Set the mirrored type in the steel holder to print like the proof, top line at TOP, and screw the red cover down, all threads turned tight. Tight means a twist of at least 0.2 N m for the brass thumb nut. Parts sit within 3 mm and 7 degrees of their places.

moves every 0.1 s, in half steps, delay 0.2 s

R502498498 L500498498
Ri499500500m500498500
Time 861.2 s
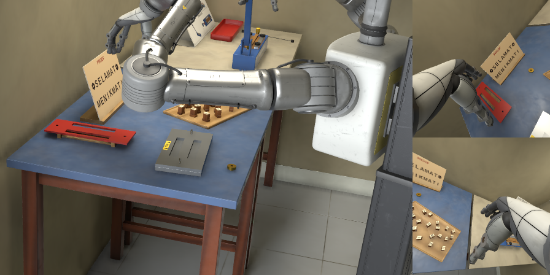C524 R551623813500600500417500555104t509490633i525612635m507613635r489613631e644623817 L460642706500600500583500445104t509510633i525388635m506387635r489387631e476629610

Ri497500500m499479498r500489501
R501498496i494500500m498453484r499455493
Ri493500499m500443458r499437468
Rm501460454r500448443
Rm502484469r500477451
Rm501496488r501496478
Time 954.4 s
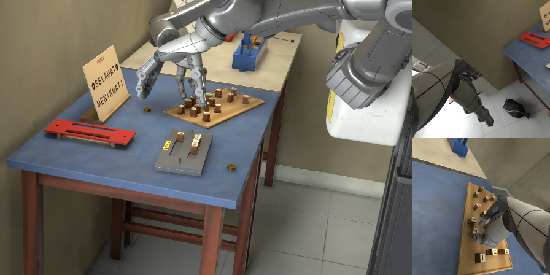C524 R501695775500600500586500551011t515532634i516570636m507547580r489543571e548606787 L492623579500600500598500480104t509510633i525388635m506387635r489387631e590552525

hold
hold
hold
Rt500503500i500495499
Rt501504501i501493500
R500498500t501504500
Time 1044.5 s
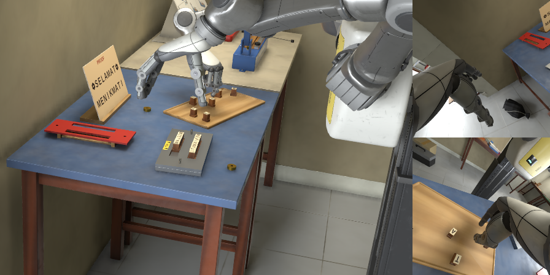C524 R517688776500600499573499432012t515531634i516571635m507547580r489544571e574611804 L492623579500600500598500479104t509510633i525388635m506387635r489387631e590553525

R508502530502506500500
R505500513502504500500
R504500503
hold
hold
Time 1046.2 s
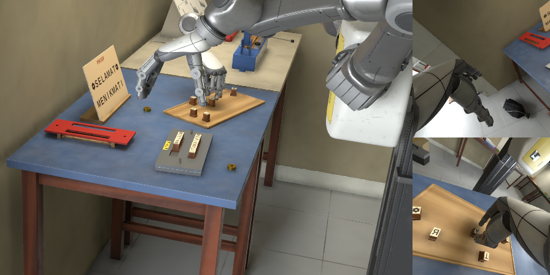C524 R520696784500600500569500428012t515531634i516571635m507547580r489544571e576615805 L492623579500600500598500480104t509510633i525388635m506387635r489387631e590553525

R502502498
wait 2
Ri500498500
Rt500504500i500495500
R502498500i500495500
Ri501495500
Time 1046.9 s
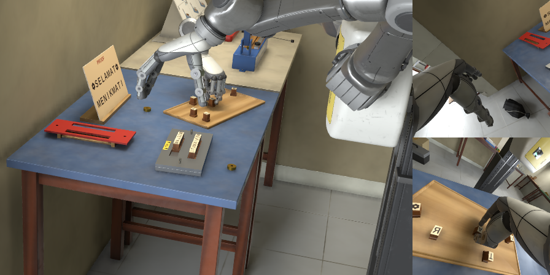C524 R520698784500600500569500428012t515531634i516570636m507547580r489544571e576616805 L492623579500600500598500479104t509510633i525388635m506387635r489387631e590553525

R502498500t500503501i500496500
Rt500501501i500499500
Rt500506498i501493498m500500499
Rt501512495i502487495m500500496r500500497
R502496498t501514495i502485495
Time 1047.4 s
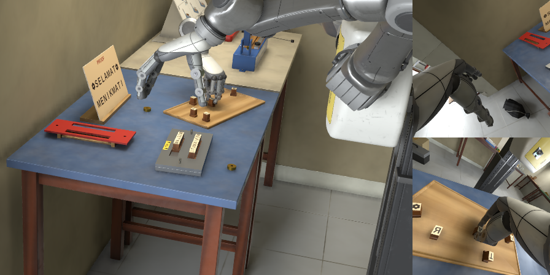C524 R520698784500600500569500428006t516534635i517565636m507547580r489544571e576616805 L492623579500600500598500480104t509510633i525388635m506387635r489387631e590553525

R502482498t501515495i503485494m500500497r500500497
R502466500t501517495i503484494m500500497r500500497
R500454500t502518494i503483494m500500497r500500497
R501452496500498500500t501518494m500500497r500500497
R497466477500496500500t501518494m500500497r500501497
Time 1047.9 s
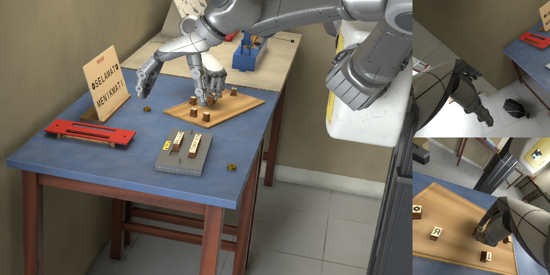C524 R520694784500600500569500428004t516535634i518563635m507548575r489544566e577613805 L492623579500600500598500479104t509510633i525388635m506387635r489387631e590553525

R491480453500492502500t502518494m500500497r500501497
R482488425500486502500t502518494m500500497r500501497
R476488405502482502500t502518494m500500497r500501498
R472488386501478504500t502518494m500501497
R470488374501476504500t502518494r499502499e432502464
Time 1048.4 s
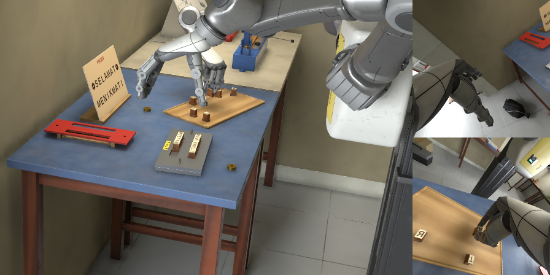C524 R517687773499600500575501433004t516535634i517563635m507548570r489545561e572612803 L492623579500600500598500480104t509510633i525388635m506387635r489387631e590553525

R470490367501476504500t502518494
R469492369501476504500t502518494
R469494369499476506500t502518494
R469496369501476506500t502518494
R469498371501476506500t502518494
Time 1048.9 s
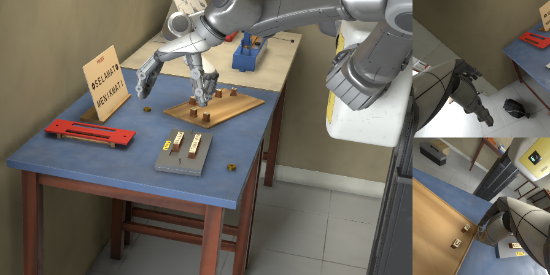C524 R508685739495600501587505451004t516535634i517563635m507549568r488547560e552614791 L492623579500600500598500480104t509510633i525388635m506387635r489387631e590553525

R469502369501476504500t502518494
R471504370503476505500t502518494
R471506372503476507500t502518494
R473506380501478506500t502518494
R474508395501480506500t502518494
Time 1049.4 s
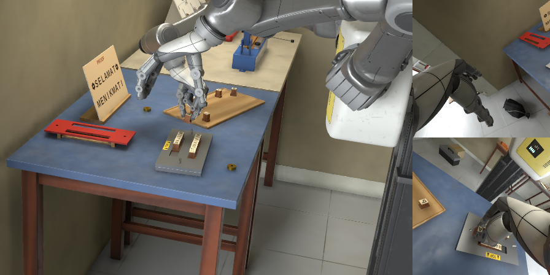C524 R500686705490600502596510472004t516535634i517563635m507549568r488547560e530617766 L492623578500600500598500480104t509510633i525388635m506387635r489387631e590553525

R482508419501484504500
R487506442501490504500
R494502468500494502500
R498500487
R500500498
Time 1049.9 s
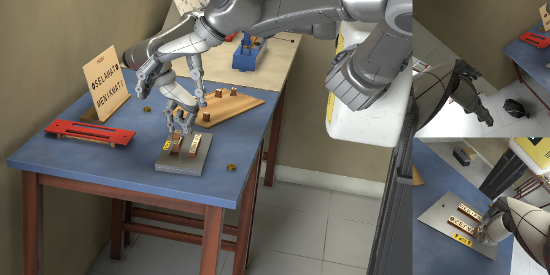C524 R494688682487599502598513486004t516535634i517563635m507549568r488547560e521619747 L492623578500600500598500479104t509510633i525388635m506387635r489387631e590553525

R502498500500500502500
hold
hold
hold
hold
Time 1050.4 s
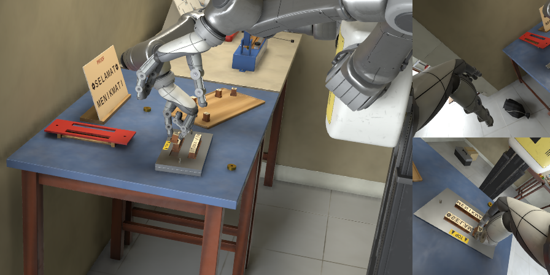C524 R494688681486599502598514487004t516535634i517563635m507549568r488547560e521619747 L492623578500600500598500480104t509510633i525388635m506387635r489387631e590553525

R503500505
hold
hold
hold
R502508502499504496500
R502518500496508491500
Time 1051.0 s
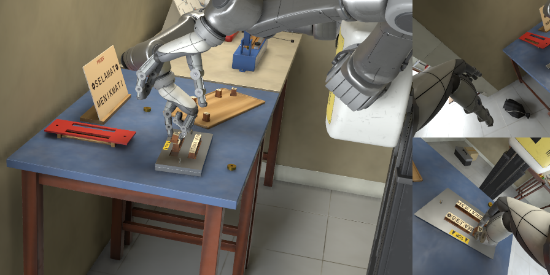C524 R494688681486599502598514487004t516535634i517563635m507549568r488547560e521619747 L492623578500600500598500480104t509510633i525388635m506387635r489387631e590553525

R502522502498508491500
R504520503
R505516503
R508512502
R508508502
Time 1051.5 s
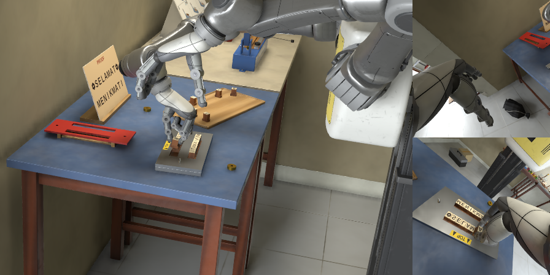C524 R494693681492600501598508482004t516535634i517563635m507549568r488547560e521623746 L492623578500600500598500480104t509510633i525388635m506387635r489387631e590553525

R506506501
R501506504497500493500
R497506505497500485500
R495506505498500481500
R495506503497500483500
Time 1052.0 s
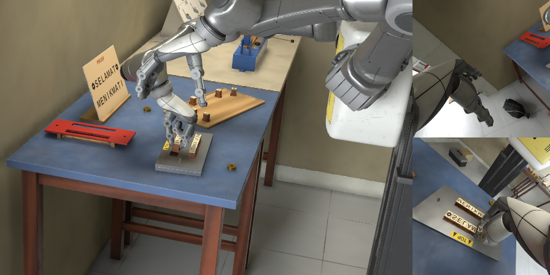C524 R495695681495600500598505483004t516535634i517563635m507549568r488547560e521626745 L492623578500600500598500479104t509510633i525388635m506387635r489387631e590553525

R497502504498500489500
R502500502
hold
hold
hold
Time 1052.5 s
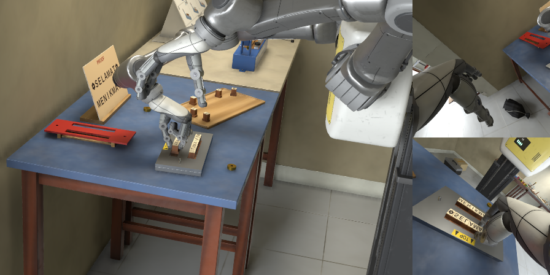C524 R494696682505600499598495483004t516535634i517563635m507549568r488547560e521628742 L492623578500600500598500480104t509510633i525388635m506387635r489387631e590553525

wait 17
Rt502509497i501492497
Rt500501500i500499500
Rt500499500i500501500
hold
Rt500499500i500501500
hold
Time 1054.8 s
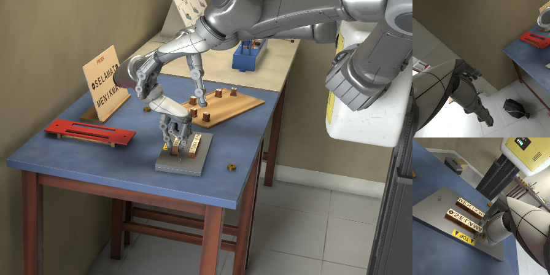C524 R494697682505600499598495483007t516533634i517565636m507549568r488547560e521628742 L492623578500600500598500479104t509510633i525388635m506387635r489387631e590553525

Rt500496500i500504500
hold
Rt500498500i500504500m500500502r500499503
Ri499502500m500497505r500499505
R502492502t500501500m500500506r500499506
R502480502m500498505r501499506
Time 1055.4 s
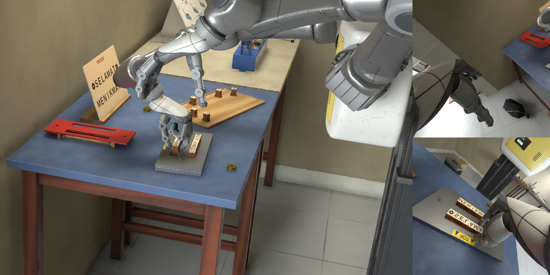C524 R494697682505600499598495483013t515530634i517570636m507548569r488546562e521628742 L492623578500600500598500479104t509510633i525388635m506387635r489387631e590553525

R502468500m499500507r501499505
R504458501r500498504
R505462513500502500500m500501504
R505476534500504500500
R507488558500508500500r500500501
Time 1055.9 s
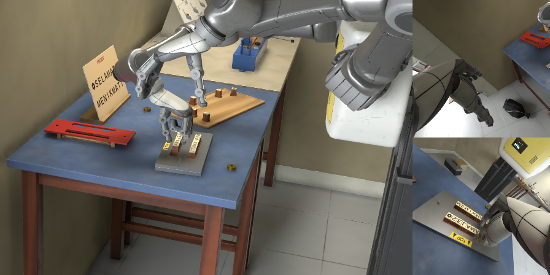C524 R494690682505600499598495483012t515531634i516570636m506546579r489544570e521624744 L492623578500600500598500479104t509510633i525388635m506387635r489387631e590553525

R509492586502512500500m500500501
R513492607502516500500e534482582
R514490621500516502500
R515490627500518502500
R517494630502518500500
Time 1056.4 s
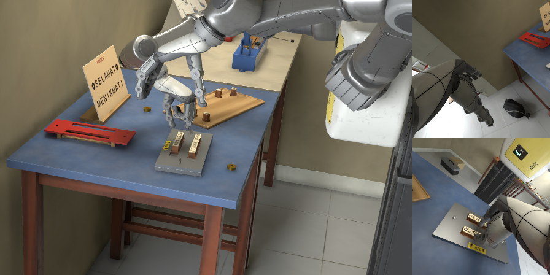C524 R496687702504600499596496473012t515531634i516570636m507547580r489544572e529620764 L492623579500600500598500479104t509510633i525388635m506387635r489387631e590553525

R515496629502518500500
R515498629502518500500
R515500629502518500500
R515502629502518502500
R515502629502518502500
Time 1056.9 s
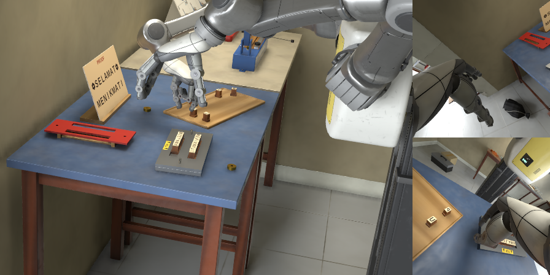C524 R499686736502600499590497457012t515531634i516570636m507547580r489544572e545617785 L492623578500600500598500480104t509510633i525388635m506387635r489387631e590553525

R515504629502518500500
R514506623502518500500
R514508615502516502500
R512508594502512502500
R509506569502510500500
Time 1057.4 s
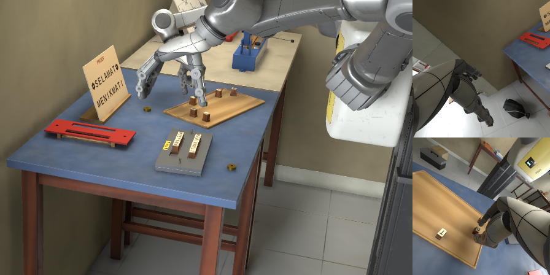C524 R502687770501600499582499443012t515531634i516570636m507547580r489544572e559616796 L492623579500600500598500479104t509510633i525388635m506387635r489387631e590553525

R505502544502506500500
R503502523
R502500509502502500500
hold
hold
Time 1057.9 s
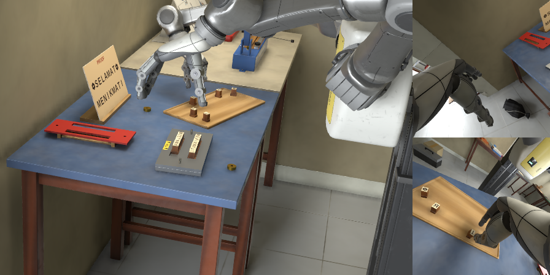C524 R504689784500600499578499438012t515531634i516570636m507547580r489544572e561616797 L492623579500600500598500480104t509510633i525388635m506387635r489387631e590553525

hold
hold
hold
R501498496
hold
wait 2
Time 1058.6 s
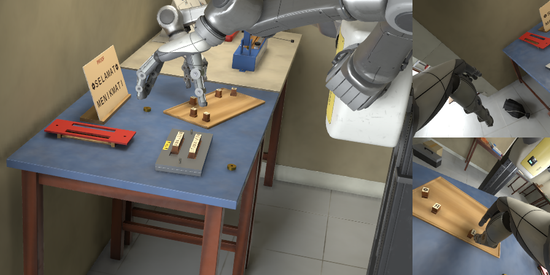C524 R503689784500600500578500437012t515531634i516570636m507547580r489544572e561616797 L492623579500600500598500479104t509510633i525388635m506387635r489387631e590553525

R504516499
R506532499
R506540499
R506536499
R504526499
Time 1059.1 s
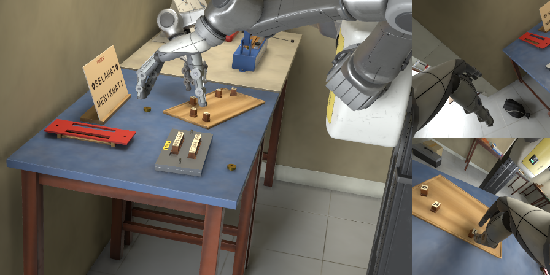C524 R504693784500600500578500437012t515531634i516570636m507547580r489544572e561619797 L492623579500600500598500480104t509510633i525388635m506387635r489387631e590553525

R502512498
R502502498
hold
hold
hold
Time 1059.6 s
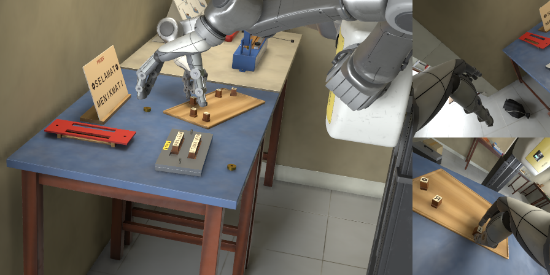C524 R504698783500600500578500437012t515531634i516570636m507547580r489544572e561621796 L492623579500600500598500480104t509510633i525388635m506387635r489387631e590553525

Rt500502501i500495500
R502498500t501504501i501494500
Rt501505500i501493500
Ri500498500
Rt501506498i501493498m500500499r500500499
Rt501512496i502487495m500500497r500500497
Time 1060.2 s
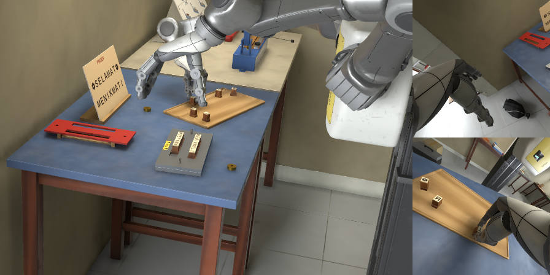C524 R505698784500600500578500437006t516534635i517565636m507547580r489544572e561621796 L492623579500600500598500480104t509510633i525388635m506387635r489387631e590553525

R502490500t501515495i502484494m500500496
R502476500t501516495r500500497
R502460498t502518494i503483494m500500497r500500497
R502450498t501518494m500500497r500500497
R500456488500498500500t501518494i503483493m500500497r500500497
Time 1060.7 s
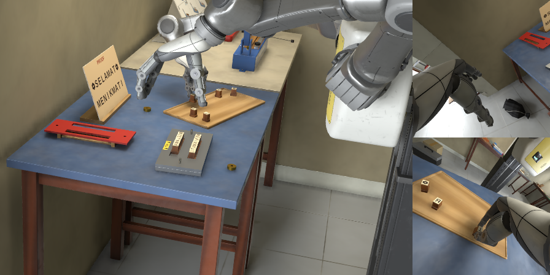C524 R504694784500600500578500437004t516535634i517563635m507547576r489544567e561619797 L492623579500600500598500479104t509510633i525388635m506387635r489387631e590553525

R498474467500494502500t501518494m500500497r500501497e495482497
R494486438500490502500t501517494m500500497r500501497e484488491
R493488413502488502500t501518494m500500497r500501497
R490486390501484504500t501518494m500500497
R491488374501482504500t501518494m500500497r500501498
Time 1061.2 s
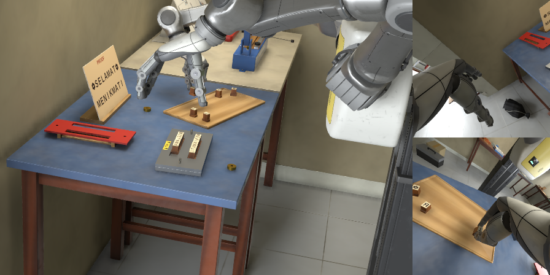C524 R503687772499600501581502442004t516536634i517563635m507547571r489545562e560614796 L492623579500600500598500480104t509510633i525388635m506387635r489387631e590553525

R488488367499480504500t501518494m500501498
R488492365499480504500t501518494m500501498r500501499
R486494365501480506500t501518494
R488496365501480506500t501518494
R488496365501480504500t501518494
